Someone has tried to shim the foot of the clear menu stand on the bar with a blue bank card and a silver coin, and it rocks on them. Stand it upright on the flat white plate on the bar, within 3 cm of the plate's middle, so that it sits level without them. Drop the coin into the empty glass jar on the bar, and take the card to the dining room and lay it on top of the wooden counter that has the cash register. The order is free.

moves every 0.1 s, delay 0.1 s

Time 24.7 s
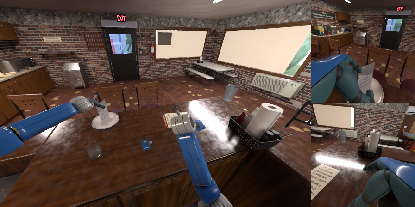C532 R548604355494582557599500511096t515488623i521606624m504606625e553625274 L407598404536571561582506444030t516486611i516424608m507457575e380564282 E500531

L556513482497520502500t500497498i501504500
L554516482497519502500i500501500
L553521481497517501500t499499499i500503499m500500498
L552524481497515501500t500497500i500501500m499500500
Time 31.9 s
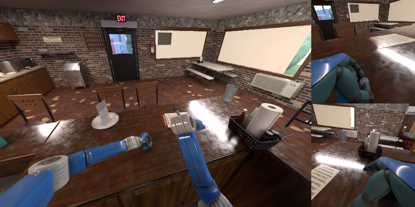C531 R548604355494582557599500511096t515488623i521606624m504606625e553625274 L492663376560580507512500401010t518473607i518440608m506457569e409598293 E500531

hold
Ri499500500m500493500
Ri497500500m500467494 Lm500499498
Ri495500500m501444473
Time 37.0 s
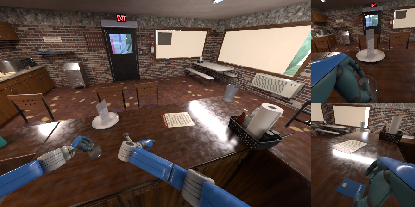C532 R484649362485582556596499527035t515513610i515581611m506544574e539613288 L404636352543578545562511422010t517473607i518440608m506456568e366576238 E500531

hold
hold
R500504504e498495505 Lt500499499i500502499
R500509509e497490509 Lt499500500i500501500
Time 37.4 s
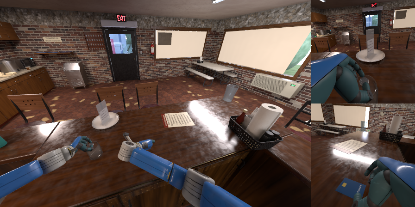C531 R484649362484582555596500528035t515513610i515581611m506544574e539613288 L404636352543578545562511422010t517473607i518440608m506456568e366576238 E500531

R501515514e494487511 Lt500502500i500498500
R501518517499500501500e491485511 Lt500505501i500495500
R500518516e490486509 L501499499t500506500i499490500m500500502
R500516512e490487508 Lt500502499i499492499m500500504
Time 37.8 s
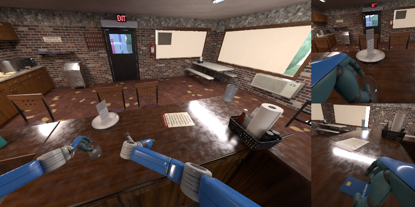C532 R483656368484582555596500527035t515513610i515581611m506544574e538608292 L404636352543578545562511422015t517476607i518436608m506456568e366576238 E500531

R500513506e491490505 Lt500499499m500501505
R501509502e493494502 Lm500500504
R501505499e496497500 Lm500500503
hold
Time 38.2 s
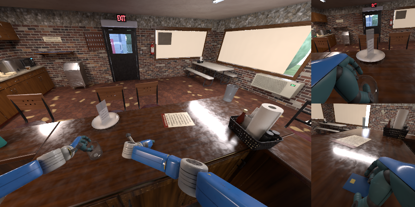C532 R483661371484582555596500528035t515513610i515581611m506544574e535605294 L404636352543578545562511422018t517476606i517430608m506456573e366576238 E500531

hold
hold
hold
R502500499i499500500
hold
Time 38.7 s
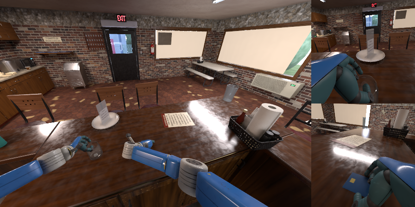C532 R483662371484582555596500528035t515513610i516581611m506544574e535604294 L404636352543578545562511422018t517476606i517430607m506456574e366576238 E500531

R502501499
hold
R501502499
hold
Rt499500500
R501501499i499500501
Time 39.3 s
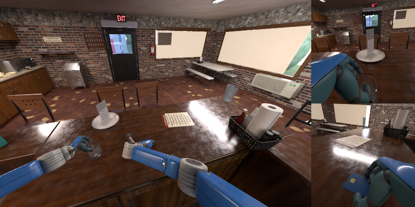C531 R483662372484582555596500528034t516513610i515581611m506544574e534604294 L403636352543578545562511422018t517476606i517430607m506456574e366576238 E500531

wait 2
Rt501505497i501495497
hold
R501501499
R501500499t499500500i500501500
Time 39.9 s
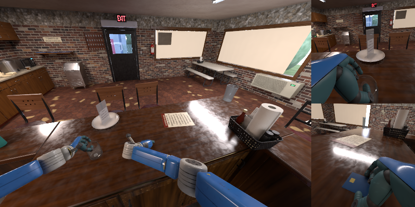C531 R483662371484582555596500528030t516516608i516578609m506544574e534604294 L403636352543578545562511422018t517476606i517430607m506456574e366576238 E500531

Rt499502500i500498500m500500499
R501500499t499504500i500496500m500500497
R502501499
Ri500496499m500500497
R501502499t500504499m500500497
Rm501500497
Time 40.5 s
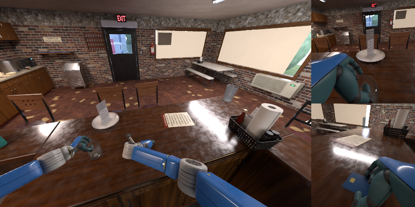C531 R483662371484582555596500528030t516516608i516578608m506544571e534605294 L403636352543578545562511422018t517476606i517430607m506456574e366576238 E500531

Rm501500497
hold
Rm500500497
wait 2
R502497499m500500497 L505491500e501502501
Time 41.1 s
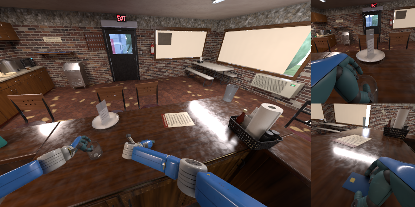C531 R483662371484582555596500528031t516516608i516578608m507544566e534604294 L403636352543578545562511422018t517476606i517430607m506456574e366576238 E500531

R502492499e502495505 L510481501e500501500
R501486499e504491508 L518470503501501501500
R502480499e505493507 L525462504503504503500
R504471498 L532460505506509505500
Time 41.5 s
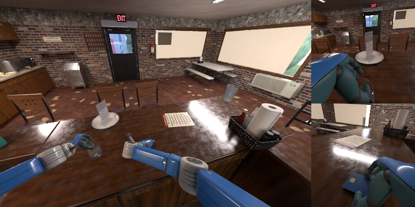C532 R483660371484582555596500528031t516516608i516578608m507544563e536603295 L407630353543578545562511422018t517476606i517430607m506456574e366576238 E500531

R508462499 L537463506508513507500
R521460499500503500500 L544468507508515508500
R536464500500507500500 L550472509508515507500
R547472500500510500500 L554477511508515507500
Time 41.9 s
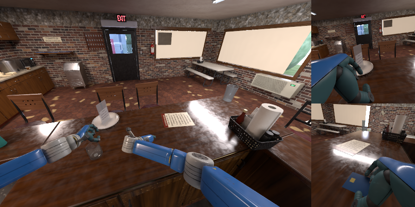C531 R485649371484582555596501528031t516516608i516578608m507544563e542601299 L418617355543578546551521416018t517476606i517430607m506456574e366573243 E500531

R551478500500511500500e534498505 L556479512509514507500
R553481499500511500500e535497504 L554481510508513507500
R553482499500510499500e534497502 L549485508507511506500
R550483499500510499500e531498499 L537488506505509504500
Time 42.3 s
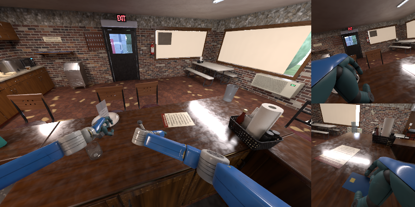C532 R505638371492582557599501513031t516516608i516578608m507544563e556601300 L441607360545577546528537411018t517476606i517430607m506456574e370579254 E500531

R544484499500509500500e526498498 L525492504503506503500
R532487498500507500500e519496500 L512495501
R521492498e515490504
R510495499500502499500e508490505
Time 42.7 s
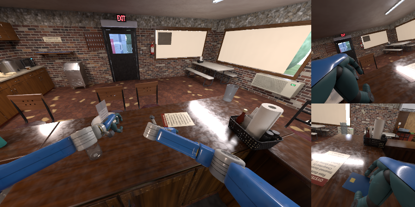C532 R523632371499582557600501501031t516516608i516578608m507544563e567600299 L452604362545577546518542411018t517476606i517430607m506456574e373582262 E500531

hold
hold
R501499499
hold
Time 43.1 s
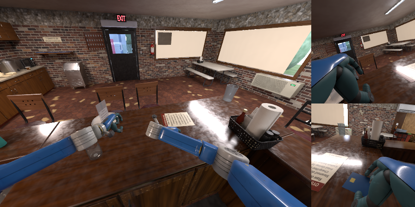C532 R525631371500582557600500499031t516516608i516578608m507544563e570597301 L452604362545577546518542411018t517476606i517430607m506456574e373582262 E500531

B500499498
B499496492
B498492483
B496489474
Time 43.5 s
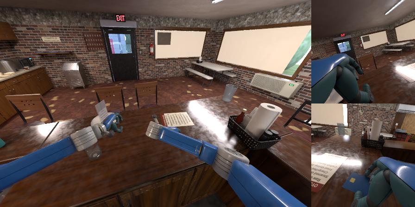C532 R526631371501582557600500499031t516516608i516578608m507544563e571597301 L452605362545577546519542411018t517476606i517430607m506456574e374582262 E500531

B495485466
B493481457
B492478449
B491476442
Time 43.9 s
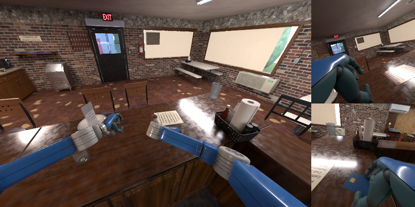C532 R527631371501582557600500499031t516516608i516578608m507544563e575598299 L453605362545577546519542411018t517476606i517430607m506456574e378582264 E500531

B490474436
B489471430
B488469425
B487467421
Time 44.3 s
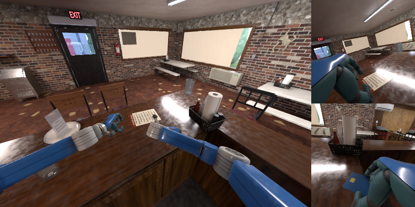C532 R526631371500582557600500500031t516516608i516578608m507544563e571598300 L453605362545577545518542411018t517476606i517430607m506456574e374582262 E500531

B487466419
B487466417
B486465416
B486465416
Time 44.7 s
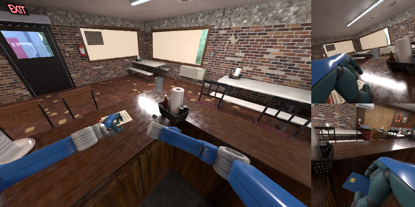C532 R526631371500582557600500500031t516516608i516578608m507544563e570597300 L453605362545577545518542411018t517476606i517430607m506456574e373582261 E500531

R500498497501500500500 B487466419
B487467420
B487469424
Rt499504499m500501499 B488471429
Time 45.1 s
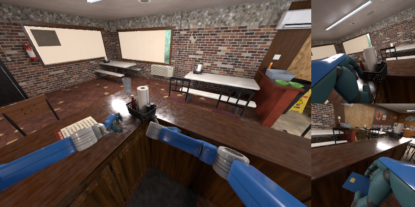C532 R525632371500582557600500500031t516516608i516578608m507544563e569598300 L452605362545577545518542411018t517476606i517430607m506456574e372582261 E500531

B490473434
B491475440
B492478446
B493481454
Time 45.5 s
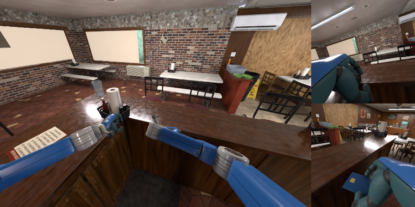C532 R525631371500582557600500500031t516516608i516578608m507545562e572598299 L452604362545577546518542411018t517476606i517430607m506456574e374582264 E500531

B494484462
B496487470
B497491479
R498498499 B499495488
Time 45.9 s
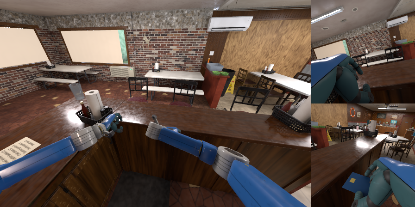C532 R525631371500582557600500500031t516516608i516578608m507545562e568598301 L452604362545577546518542411018t517476606i517430607m506456574e372582262 E500531

B500498495
B502500495
B504501489
B508500482
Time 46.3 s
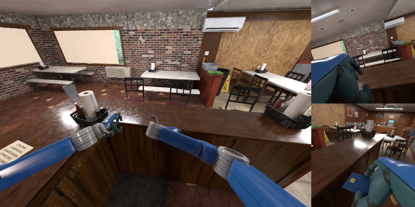C531 R525631371500582557600500500031t516516608i516578608m507545562e569598301 L452604362545577546518542411018t517476606i517430607m506456574e372582262 E500531

B511500475
B513499468
B515499462
B517499457
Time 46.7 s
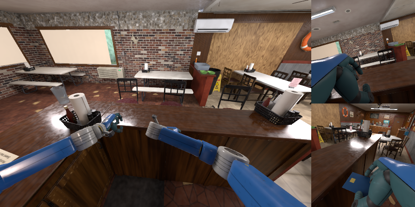C531 R526631371501582558600500499031t516516608i516578608m507545562e571598301 L452605362545576546519542411018t517476606i517430607m506456574e374582262 E500531

B520499451
B522499446
B524498440
B526498435
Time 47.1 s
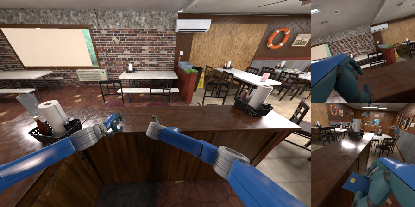C531 R526631371500582558600500500031t516516608i516578608m507545562e570598301 L452604362545577546518542411018t517476606i517430607m506456574e373582262 E500531

B528498430
B529498427
B530497424
B531497421
